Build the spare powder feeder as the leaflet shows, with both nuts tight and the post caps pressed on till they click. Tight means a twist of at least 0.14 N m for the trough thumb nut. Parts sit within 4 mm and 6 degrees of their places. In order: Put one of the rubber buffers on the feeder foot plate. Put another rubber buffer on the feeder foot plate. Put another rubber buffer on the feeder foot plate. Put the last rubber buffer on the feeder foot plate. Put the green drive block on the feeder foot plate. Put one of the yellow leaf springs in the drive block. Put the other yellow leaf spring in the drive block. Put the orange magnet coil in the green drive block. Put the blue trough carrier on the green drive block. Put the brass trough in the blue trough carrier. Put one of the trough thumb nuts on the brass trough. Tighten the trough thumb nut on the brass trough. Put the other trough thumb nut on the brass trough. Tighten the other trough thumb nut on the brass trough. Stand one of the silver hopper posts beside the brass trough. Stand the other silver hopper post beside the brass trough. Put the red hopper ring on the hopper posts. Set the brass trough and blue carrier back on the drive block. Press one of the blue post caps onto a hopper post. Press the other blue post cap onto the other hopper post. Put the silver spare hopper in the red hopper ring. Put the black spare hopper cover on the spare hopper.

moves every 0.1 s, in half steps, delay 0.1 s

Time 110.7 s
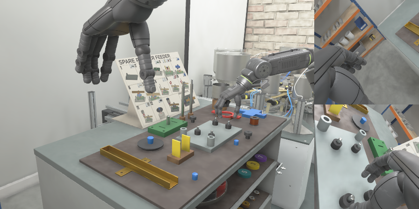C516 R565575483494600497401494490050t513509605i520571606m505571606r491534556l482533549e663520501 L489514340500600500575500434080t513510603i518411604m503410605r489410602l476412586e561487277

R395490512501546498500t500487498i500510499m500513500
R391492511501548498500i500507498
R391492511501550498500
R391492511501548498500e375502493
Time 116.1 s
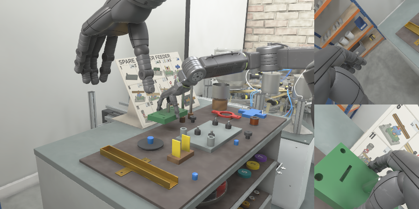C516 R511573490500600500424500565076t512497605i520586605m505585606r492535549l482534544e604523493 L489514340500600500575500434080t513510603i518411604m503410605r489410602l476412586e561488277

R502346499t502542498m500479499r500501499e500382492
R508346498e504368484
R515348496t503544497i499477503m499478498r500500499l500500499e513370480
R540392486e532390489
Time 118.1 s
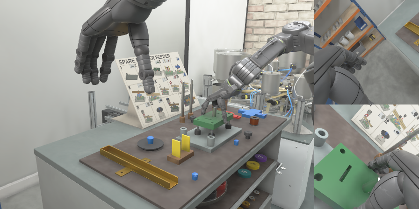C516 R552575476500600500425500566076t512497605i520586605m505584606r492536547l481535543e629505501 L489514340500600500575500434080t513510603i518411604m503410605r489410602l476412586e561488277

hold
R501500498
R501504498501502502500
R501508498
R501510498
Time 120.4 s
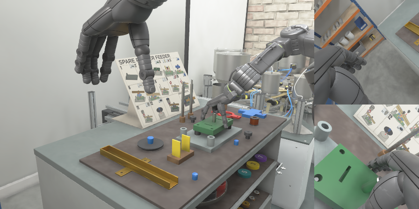C516 R552579476499600500425499566081t513493604i520589604m506588606r492536547l481535543e628508502 L489514340500600500575500434080t513510603i518411604m503410605r489410602l476412586e561488277

R502466501t500498500m500501500r500499502l500500501
R502476501t500497499r500499503l501498504
Rm500502499l500499503e497486497
Rr500499505l501499505
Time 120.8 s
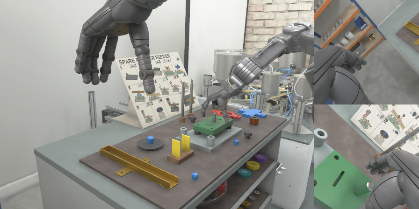C516 R552575476499600500425499566081t513490603i520589604m506589606r492535550l482534546e629506502 L489514340500600500575500434080t513510603i518411604m503410605r489410602l476412586e561488277

Rt500499500
Rr500499504
Rl500500501
Rl500500501
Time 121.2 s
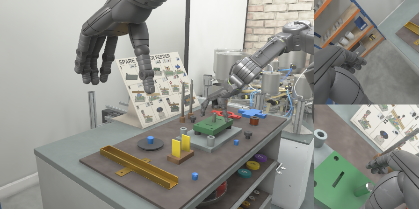C516 R552575476499600500425499566081t513490603i520589604m506590605r492533555l482533549e629505501 L489514340500600500575500434080t513510603i518411604m503410605r489410602l476412586e561487277

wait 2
R504498501
hold
Rl500499500
hold
R502500499
hold
R498498494500494500500t500505501i500492501m500494500
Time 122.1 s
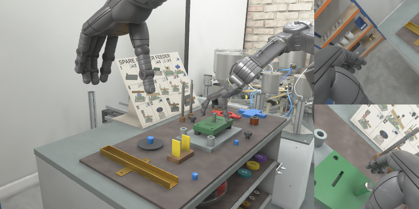C516 R552574476499600500425499566081t513490603i520589604m506590605r492533555l482532550e629505501 L489514340500600500575500434080t513510603i518411604m503410605r489410602l476412586e561487277

R491496484501486502500t500511501i500487501m500488500
R481492470501474502500t500511501i500487500m500488500
R471488458501462502500t500512500i500489500m500488500
R465486452501454502500t500511500i500488500m500488500
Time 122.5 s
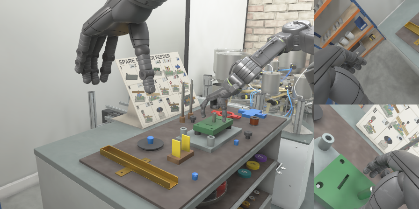C516 R549574472499600501418499557060t513502605i520574605m506576605r492533555l482532550e627505501 L489514340500600500575500434080t513510603i518411604m503410605r489410602l476412586e561487277

R462486449499450504500t500512500i500488500m500488500
R462486447499450504500t500512500i500488500m500488500e477488494
R462484447499450504500t500511500i500495500m500488500e475486493
R461484445499448504500t500510500i500495500m500495500e469482488
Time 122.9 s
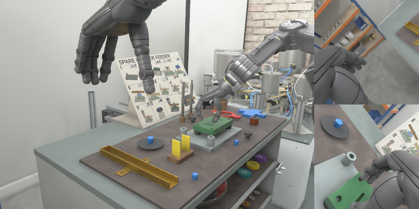C516 R543572464497600500405497532032t513516605i520560605m506561605r492533555l482532550e623503500 L489514340500600500575500434080t513510603i518411604m503410605r489410602l476412586e561487277

R461484445499448504500t500503500i500496500m500495500
R461486445497448505500t500504500
R460484447497450505500t501508498i499495499m500494499
R460484447499450504500t500502500i500499500m500499500
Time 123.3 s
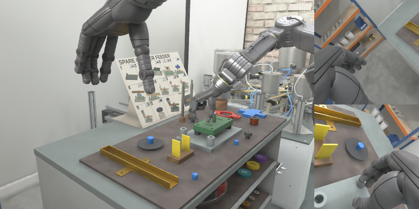C516 R536569455496600499400496504020t513523604i520555605m506555605r492533555l482532550e618501498 L489514340500600500575500434080t513510603i518411604m503410605r489410602l476412586e561488277

R459484445499448504500
R461486445499448504500e453474474
R462486447499448504500
R462484447499450504500
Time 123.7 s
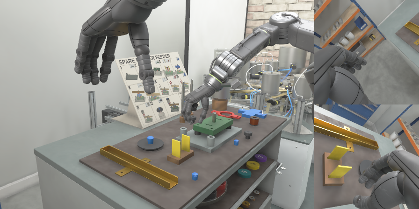C516 R530567447495600497403494478020t513523605i520555605m506556605r492533555l482532550e612498495 L489514340500600500575500434080t513510603i518411604m503410605r489410602l476412586e561487277

R462484447499450504500
R460484447497450505500
R460484447497448505500
R460486447499448504500
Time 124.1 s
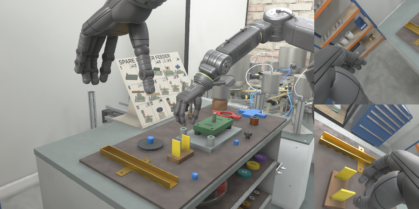C516 R522565437494600495414493449020t513523605i520555605m506556605r492533555l482532550e603497490 L489514340500600500575500434080t513510603i518411604m503410605r489410602l476412586e561487277

R462486447499450504500
R468494453499456504500
R477506463499466504500
R487514477499478502500
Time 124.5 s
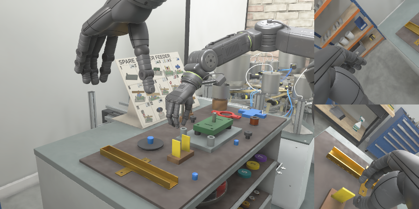C516 R516564429494600493430491429020t513523605i520555605m506556605r492533555l482532550e596506487 L489514340500600500575500434080t513510603i518411604m503410605r489410602l476412586e561487277

R494512487499488502500
hold
hold
hold
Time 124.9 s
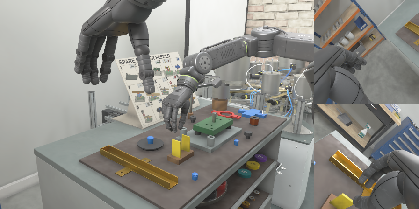C516 R515565427494600492434490425020t513523605i520555605m506556605r492533555l482532550e594510486 L489514340500600500575500434080t513510603i518411604m503410605r489410602l476412586e561487277

hold
R504516501
R503532503
R503544503e495520497
R503546503
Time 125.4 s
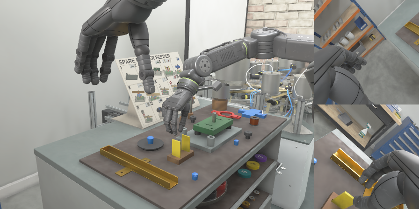C516 R515570428494600493434490425020t513523605i520555605m506556605r492533555l482532550e594512486 L489514340500600500575500434080t513510603i518411604m503410605r489410602l476412586e561487277

R504542501
R504538499
R504524499
hold
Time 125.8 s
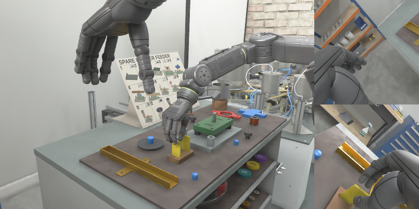C516 R515576428494600492434490425020t513523605i520555605m506556605r492533555l482532550e593515486 L489514340500600500575500434080t513510603i518411604m503410605r489410602l476412586e561487277

R502504501
hold
hold
hold
R502500499t500505500i500494500m500495500
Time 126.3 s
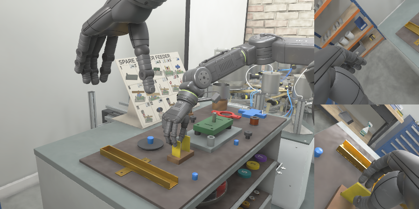C516 R515577428494600492434490425020t513523605i520555605m506556605r492533555l482532550e593516486 L489514340500600500575500434080t513510603i518411604m503410605r489410602l476412586e561487277

hold
Rt500505500i500494500m500495500
Rt500505500i500494500m500495500
Rt500505500i500494500m500495500
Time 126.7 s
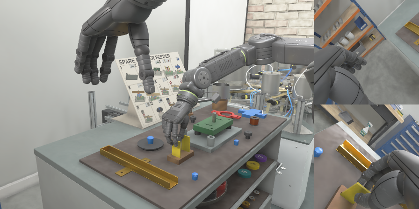C516 R515577428494600493434490425009t513528605i520549606m506550605r492533555l482532550e593516486 L489514340500600500575500434080t513510603i518411604m503410605r489410602l476412586e561487277

Rt500505500i500494500m500495500
Rt500505500i500495500m500494500
R502496499t500503499i499497499m500499499
R502480499t501508497i498496498m499498498r500501499
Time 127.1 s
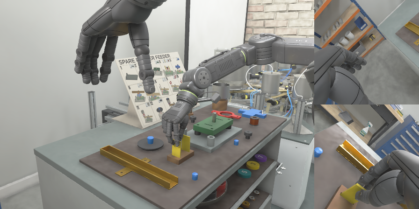C516 R515577428494600493434490425001t513531606i521544606m506545606r492533555l482532550e593516486 L489514340500600500575500434080t513510603i518411604m503410605r489410602l476412586e561487277

R502458499t501513495i498494497m499497497r500500498l501500498
R505428503t501513495m499495497r500500497
R511406509i498492497e517448510
R528404533m500494498r500500498l501500498
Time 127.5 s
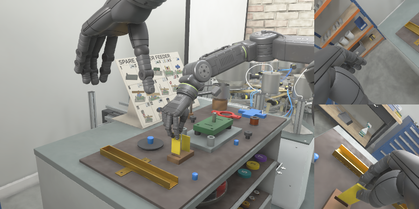C516 R515568428494600493434490425000t512533604i520544606m505546605r492534552l483532548e594511486 L489514340500600500575500434080t513510603i518411604m503410605r489410602l476412586e561487277

R548416559r500500498
R566446583r500500498l500500498
R577470599e595496554
R583488607r500500498l500500498
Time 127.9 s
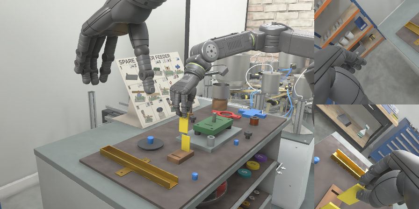C516 R523557439493599493434490425000t512532604i520544606m505545605r492533550l483532546e606506494 L489514340500600500575500434080t513510603i518411604m503410605r489410602l476412586e561487277

R584496609
R586500608
R585500606e605516532
R582508601r499501499l500501499
